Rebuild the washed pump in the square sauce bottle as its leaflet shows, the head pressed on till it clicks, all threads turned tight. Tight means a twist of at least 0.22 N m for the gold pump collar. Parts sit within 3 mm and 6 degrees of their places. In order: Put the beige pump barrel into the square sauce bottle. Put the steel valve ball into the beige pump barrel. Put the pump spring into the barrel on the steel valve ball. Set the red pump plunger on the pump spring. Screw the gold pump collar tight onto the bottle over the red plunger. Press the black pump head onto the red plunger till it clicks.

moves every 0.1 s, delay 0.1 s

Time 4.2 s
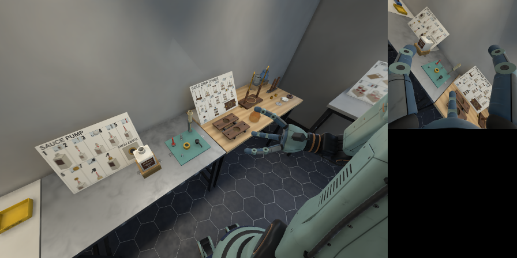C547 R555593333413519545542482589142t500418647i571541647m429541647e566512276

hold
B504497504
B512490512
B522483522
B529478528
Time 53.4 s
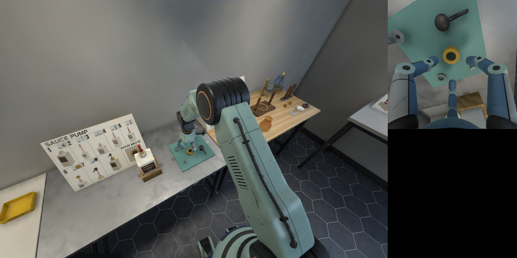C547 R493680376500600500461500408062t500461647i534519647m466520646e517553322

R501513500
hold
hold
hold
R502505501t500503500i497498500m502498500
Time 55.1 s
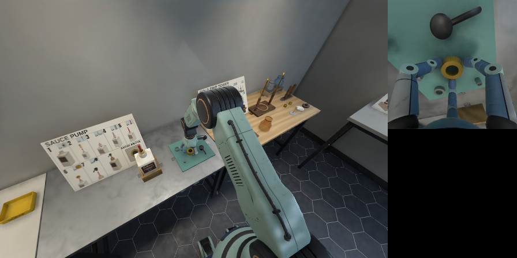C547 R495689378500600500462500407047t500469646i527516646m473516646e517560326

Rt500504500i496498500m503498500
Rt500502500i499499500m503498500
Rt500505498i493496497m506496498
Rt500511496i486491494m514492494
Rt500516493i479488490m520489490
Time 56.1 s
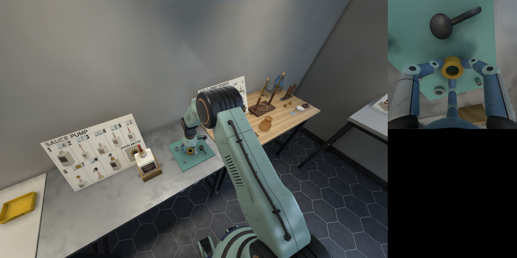C547 R495689378500600500462500407039t500473646i524514646m476514646e517560326

R500489500
R499476500500499500500
R497463499500498500500
R495453497500496500500
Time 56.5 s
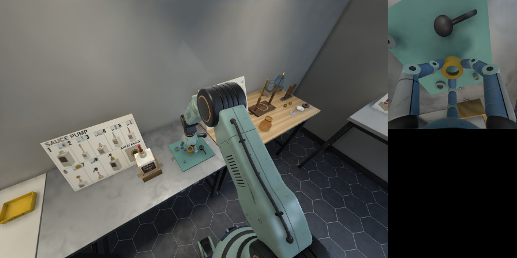C547 R494680377500600500463500407039t500473646i524514646m476514646e518553323

R490447495500493500500
R485445493499490500500
R480447490499487499500
R476450488499484499500
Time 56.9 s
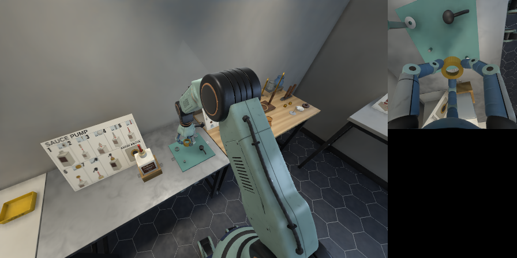C547 R488657374500600501477501403039t500473646i524514646m476514646e519540313

R471453486499482500500
R467456484499480500500
R463460482500478500500
R460464480500477500500
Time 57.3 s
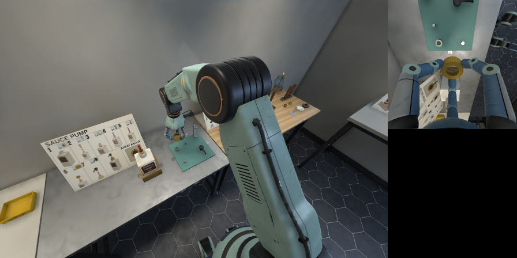C547 R474637367500600501507501400039t500473646i524514646m476514646e516532304

R457468479499475500500
R455473478499475500500
R452479477499476501500
R451484476499477501500
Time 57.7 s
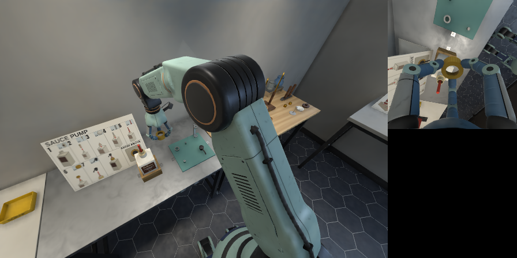C547 R454625358500600500543500410039t500473646i524514646m476514646e509531298

R455492478500481500500
R461499480500485500500
R471505485500492501500
R481511490499497501500
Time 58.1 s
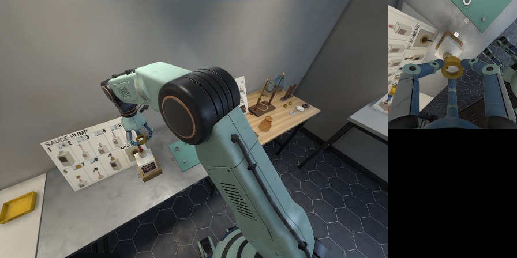C547 R438624349500600500562500421039t500473646i524514646m476514646e501535295

R491517496
R497522499500500500500
R499524500
R500524500
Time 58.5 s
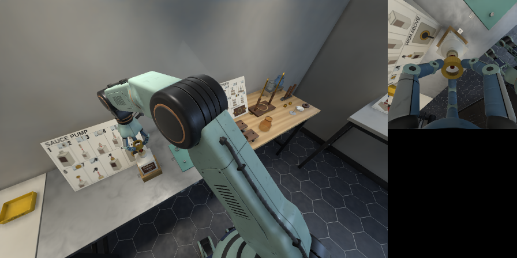C547 R435632348500600500562500422039t500473646i524514646m476514646e498539297

R500521500
R501517500
R501511500
hold
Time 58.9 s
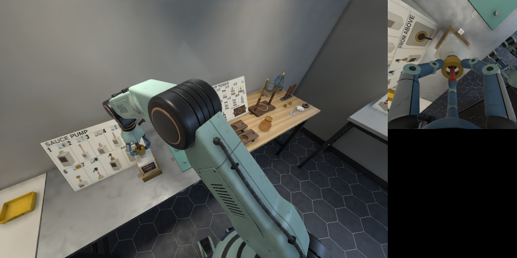C547 R435640348500600500562500422039t500473646i524514646m476514646e496541298

hold
hold
R500505500
R499511500i480490491
R500512500
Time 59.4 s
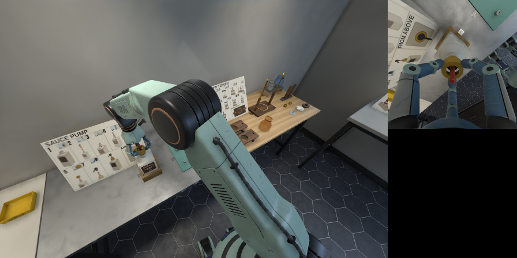C547 R435641348500600500562500422039t500473646i524514646m476514646e496542298

R500510500
R500506500
hold
hold
